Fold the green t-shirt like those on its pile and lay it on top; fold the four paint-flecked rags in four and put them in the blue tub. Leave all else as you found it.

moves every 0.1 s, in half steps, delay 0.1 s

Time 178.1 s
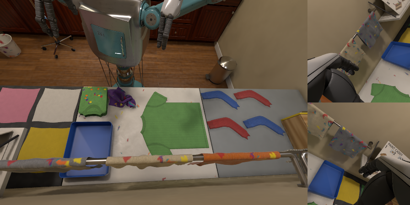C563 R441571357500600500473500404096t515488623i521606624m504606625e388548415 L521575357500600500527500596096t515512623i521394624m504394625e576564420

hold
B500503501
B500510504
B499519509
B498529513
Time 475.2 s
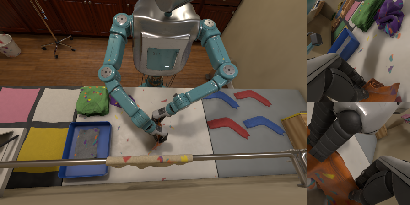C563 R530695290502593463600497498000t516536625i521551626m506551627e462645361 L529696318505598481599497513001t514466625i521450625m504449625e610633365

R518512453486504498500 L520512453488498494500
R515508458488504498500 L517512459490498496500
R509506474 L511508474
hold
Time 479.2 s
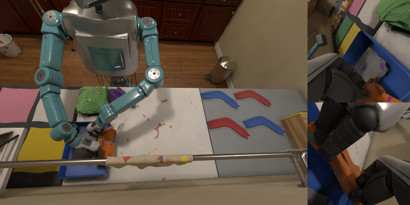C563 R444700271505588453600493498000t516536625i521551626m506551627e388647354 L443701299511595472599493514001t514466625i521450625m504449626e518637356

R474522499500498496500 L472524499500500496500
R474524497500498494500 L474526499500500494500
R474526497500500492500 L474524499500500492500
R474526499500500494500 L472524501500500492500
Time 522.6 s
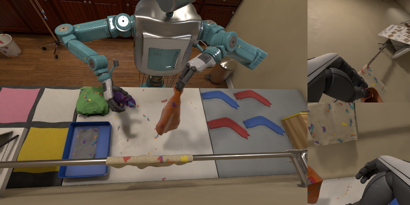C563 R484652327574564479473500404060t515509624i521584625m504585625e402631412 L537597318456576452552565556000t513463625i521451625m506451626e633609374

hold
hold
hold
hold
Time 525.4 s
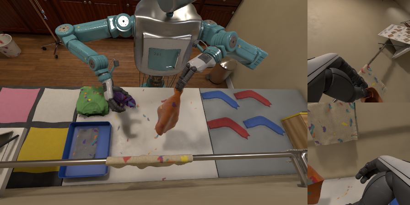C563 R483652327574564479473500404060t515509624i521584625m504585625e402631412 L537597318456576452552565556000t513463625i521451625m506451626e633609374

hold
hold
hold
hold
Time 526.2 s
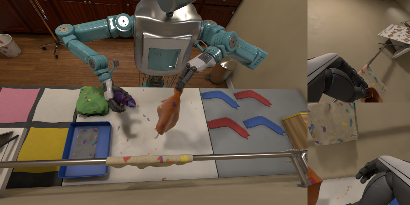C563 R483652327574564479473500404060t515509624i521584625m504585625e402631412 L537597318456576452552565556000t513462625i521451625m506451626e633609374

hold
hold
hold
hold
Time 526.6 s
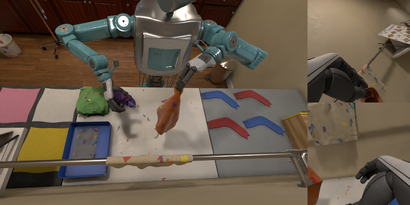C563 R483652327574564479473500404060t515509624i521584625m504585625e402631412 L537597318456576452552565556000t513462625i521451625m506451626e633609374

hold
hold
hold
hold
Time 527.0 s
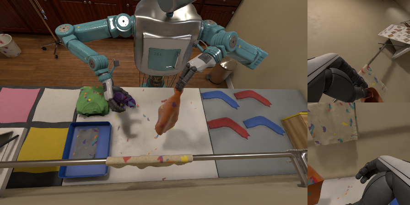C563 R483652327574564479473500404060t515509624i521584625m504585625e402631412 L537597318456576452552565556000t513462625i521451625m506451626e633609374

hold
hold
hold
hold
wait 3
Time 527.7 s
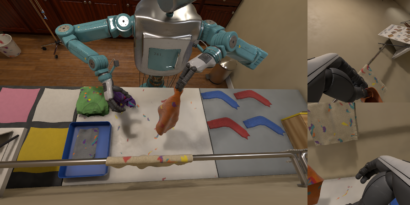C563 R483652327574564479473500404060t515509624i521584625m504585625e402631412 L537597318456576452552565556000t513462625i521451625m506451626e633609374

hold
hold
hold
hold
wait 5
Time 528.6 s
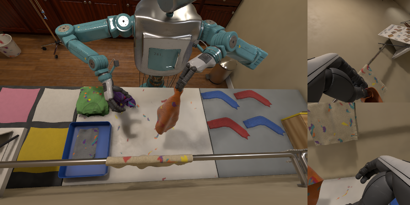C563 R483652327574564479473500404060t515509624i521584625m504585625e402631412 L537597318456576452552565556000t513462625i521451625m506451626e633609374

hold
hold
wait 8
R502500498500502498500t500503500i500496500m500497500 L500500496504496502500
R506498496500504498500t500504500i500497500m500499500 L500500494506492502500
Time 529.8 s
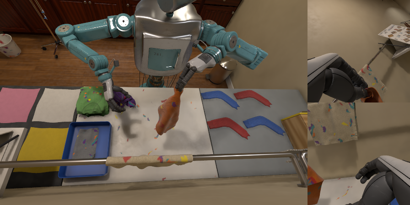C563 R483652327574564479473500404059t515510624i521584625m504584625e402631412 L537597318456577453551564557000t513462625i521451625m506451626e632609374

R508498496498504498500t501515498i499490499m500495499 L500500492508490504500
R510498496498506496500t500503500i500498500m500496500 L500500490508490504500
R510498494498506496500t501511499i500492499m500494499 L500500488510488506500
R510498494500506496500t499495501i500502501m500499501 L500500488510486506500
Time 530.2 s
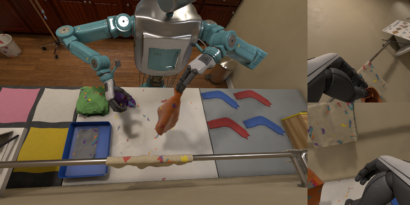C563 R485651326575562475469500405045t516518624i521577625m504579625e403632410 L537597316457578454544562565000t513462625i521451625m506451626e630608373

R510498494498508496500 L502500486512486506500
R512496494498508496500 L502500486512486506500
R514496494498508496500t500497500i500502500 L502500486512484508500
R514496492498508496500 L500500486512482508500
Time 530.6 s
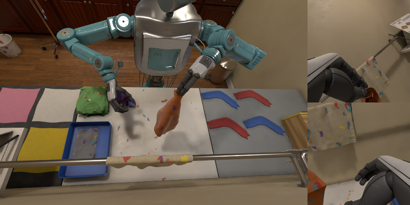C563 R487651325575560472465500406049t515515625i521579626m504579626e404634408 L537597314458580456535559573000t513462625i521451625m506451626e629608372

R514498492498508496500 L501500484514480510500
R514498492498508494500 L501500484514480510500
R516498495498510494500 L503500484512480512500
R516496495498510494500 L503500484512478512500
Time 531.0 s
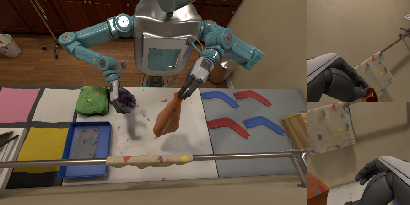C563 R491650323575556465458500409050t515514624i521579626m504579626e406637403 L537597310458580458518553583000t513462625i521451625m506451626e624606370

R516496493498510496500 L503502484512478514500
R516496493498508496500 L503502484512478514500
R518496493496508494500 L503502482512476514500
R518496493496510494500 L503500482511476516500e480488495
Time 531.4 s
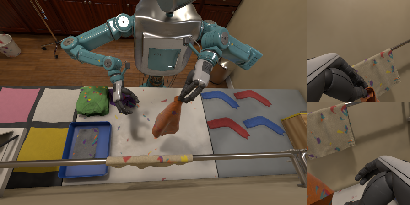C563 R494649321575553460453500412050t515514624i521579626m504579626e408640400 L538598307456580458501547588000t513462625i521451625m506451626e622606369

R518496493496510496500 L503500484511474516500
R518496495498510496500 L505502484509474516500
R518498495498508494500 L503502484509474516500
R518496493496508494500 L503502484509474518500
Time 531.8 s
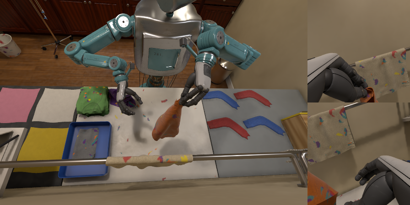C563 R497648320574550454447500415050t515514624i521579626m504579626e412643395 L538598303455578456480539590000t512462625i521452625m506452626e618604368

R518496493496510496500 L503500484507474518500
R518496495496510496500 L503502484507474518500
R518496495496508496500 L502502486507474518500
R518496495496508496500 L502502486505474518500
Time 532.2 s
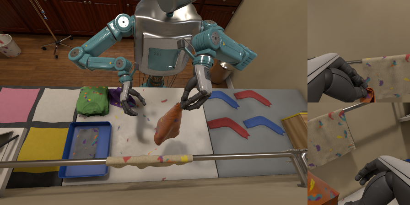C563 R502647318572545447441500419050t515514624i521579626m504579626e418648389 L539598299453574452456528585000t512462625i521452625m506452625e612604366

R518496495498508496500e523508477 L502502486505476518500
R518496495498508496500 L502502486503476518500
R516496495496508496500 L502500488503476518500
R514496494496508496500 L500500488503476518500
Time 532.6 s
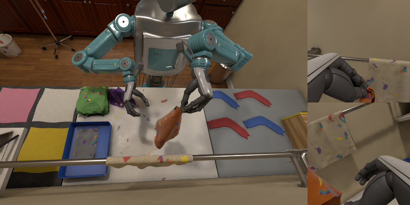C563 R505646317570542443437500422050t515514624i521579626m504579626e421650386 L539598297452570446441520578000t512462624i521452625m506453625e608605366

R514496494496506496500 L500502488501478516500
R514496494498506498500 L502502488502478514500
R514498496498506498500 L502502490502480514500e482492499
R512498496498506498500 L500500492502482514500
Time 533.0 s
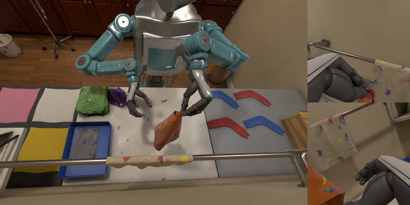C563 R508645315568539438433500426050t515514624i521579626m504579626e427653382 L540598294454565439426509566000t512461624i521453625m506452626e603604365

R510498496498504498500 L500500494500484512500i497522488
R510498498498504498500 L500500494500486510500
L500502496500492506500
R502500500
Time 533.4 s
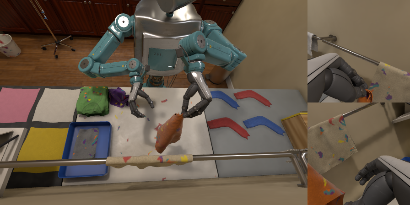C563 R510645315567538436431500428050t515514624i521579626m504579626e430654380 L540598292455562435420504559000t512460624i521454624m506452626e600604365

hold
hold
hold
hold
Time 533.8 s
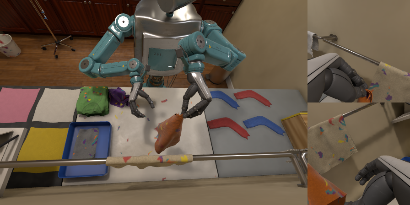C563 R510645315567538436431500428050t515514624i521579626m504579626e430654380 L540598292455561435419504559000t512460624i521454624m505452626e600604365

L500498500
R498500500
hold
hold
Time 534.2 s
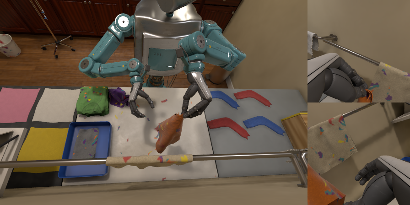C563 R510645315567538436431500428050t515514624i521579626m504579626e430654380 L540598292455561435419504559000t512460624i521454624m505452626e600604365

hold
hold
hold
hold
